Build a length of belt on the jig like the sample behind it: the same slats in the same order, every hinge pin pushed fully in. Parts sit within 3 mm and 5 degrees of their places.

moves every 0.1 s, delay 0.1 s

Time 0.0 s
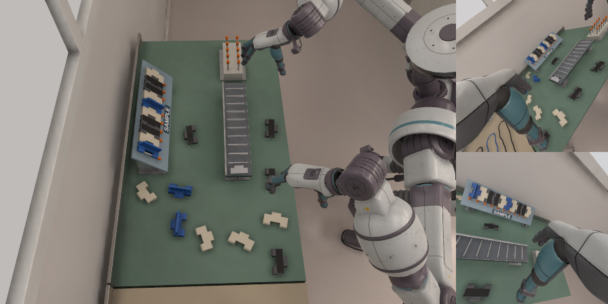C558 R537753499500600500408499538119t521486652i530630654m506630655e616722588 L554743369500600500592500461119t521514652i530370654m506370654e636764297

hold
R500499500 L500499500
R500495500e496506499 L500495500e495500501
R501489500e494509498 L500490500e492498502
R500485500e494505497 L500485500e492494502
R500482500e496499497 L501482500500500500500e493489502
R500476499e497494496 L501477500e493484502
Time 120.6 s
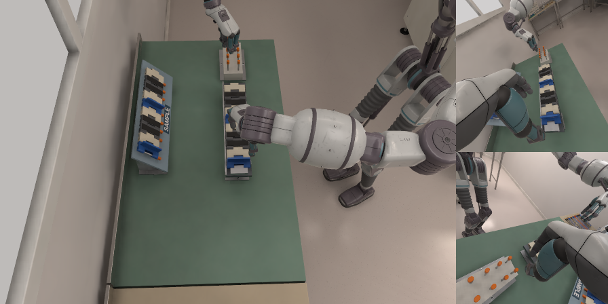C558 R505770540499600500557500418008t521538653i524579655m509554593e562693636 L518750420500600500537500407094t521500653i530385655m506385655e633704381

B491484509
B493487507
B495490505
B497494503
B498497501
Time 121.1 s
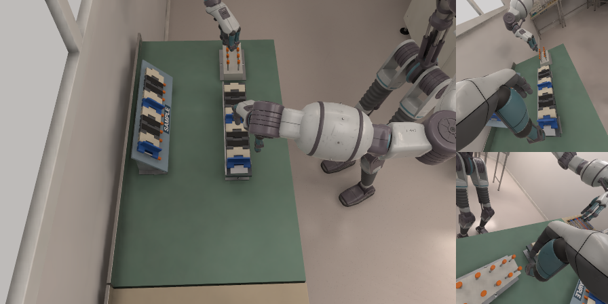C558 R505770543499600500560500420008t521538653i524579655m509554593e560693641 L522750424500600500539500408094t521500653i530385655m506385655e638704388

hold
hold
hold
hold
hold
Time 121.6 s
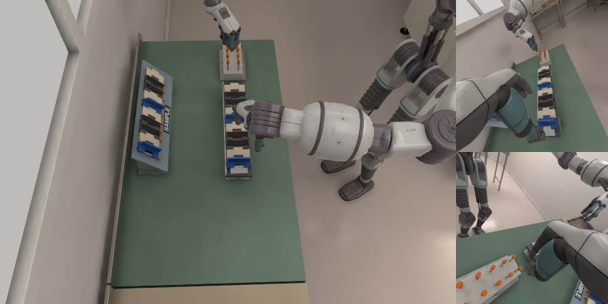C558 R505770543499600500560500420008t521538653i524579655m509554593e560693642 L522750424500600500539500408094t521500653i530385655m506385655e638704389

R500504500
R499508500
R499514499
R498518499
R498521499
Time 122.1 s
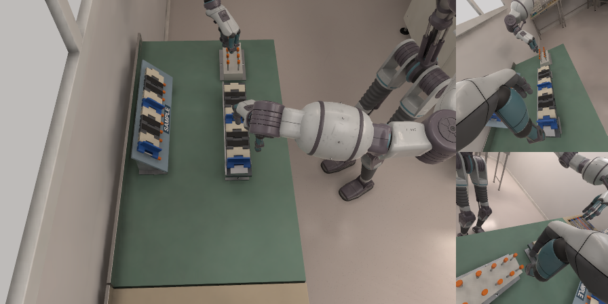C558 R505774543499600500560500420008t521538653i524579655m509554593e559694641 L522750424500600500539500408094t521500653i530385655m506385655e638704389

R499521499
R499515499
R500509499e498500496
R500503499e498498497
hold
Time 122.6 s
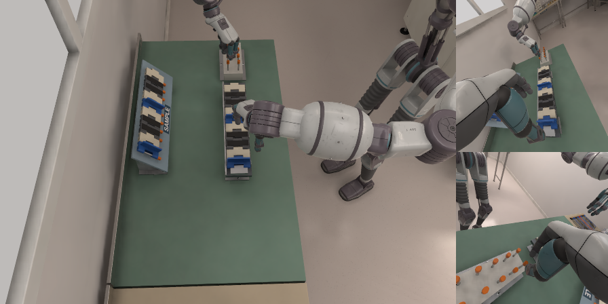C558 R505782543499600500560500420008t521538653i524579655m509554593e558698639 L522750424500600500539500408094t521500653i530385655m506385655e638704389

hold
hold
hold
hold
R500504500
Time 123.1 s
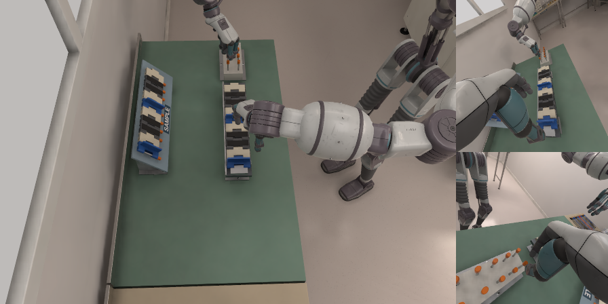C558 R505782543499600500560500420008t521538653i524579655m509554593e558697639 L522750424500600500539500408094t521500653i530385655m506385655e638704389

R500507500501499500500
R500513499501499499500
R500516498
R500517499
R500515500t500501501i500497500
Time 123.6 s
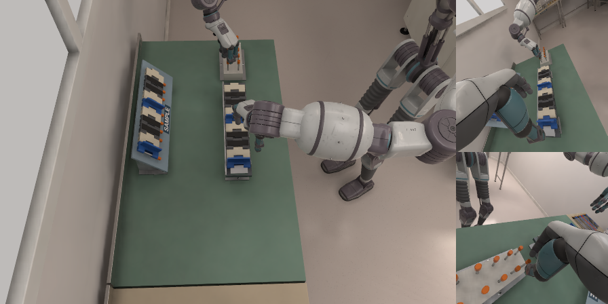C558 R505787543500600501560500420008t521538653i524579655m509554593e557699637 L522750424500600500539500408094t521500653i530385655m506385655e638704389

R500510500t500504501i500494500
R500506500
Rt500506500i501494500
Rt500507500i501494500
Ri501496500
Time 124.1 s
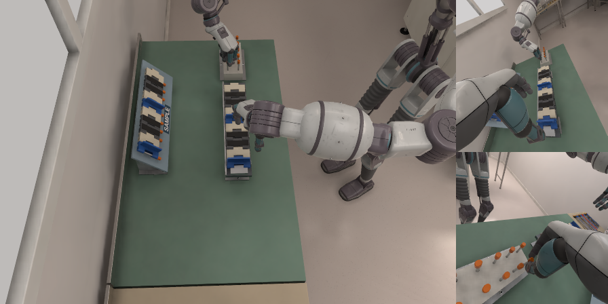C558 R504792543500600500560500420001t521542654i524572656m509554593e557702636 L522750424500600500539500408094t521500653i530385655m506385655e638704389

Rt500504498i500495498m500500499
Rt501509496i502490496m500500496
Rt502515494i503484494
Rt502516495m500500496
Rm500500496
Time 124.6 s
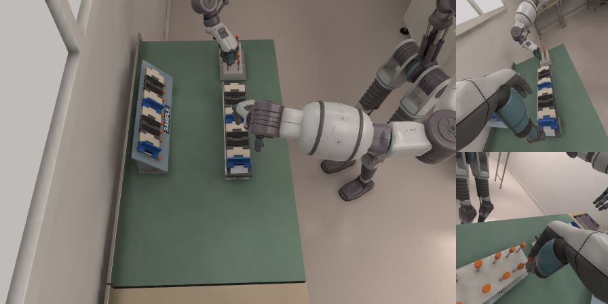C558 R504792543500600501560500420000t521544653i525571655m509555590e557702636 L522750424500600500539500408094t521500653i530385655m506385655e638704389

R500499500m500500496
R500496500m500500496
R500491500m500500496e500493501
R500481500e500489503
R500472499t503515495m500500496e501487504
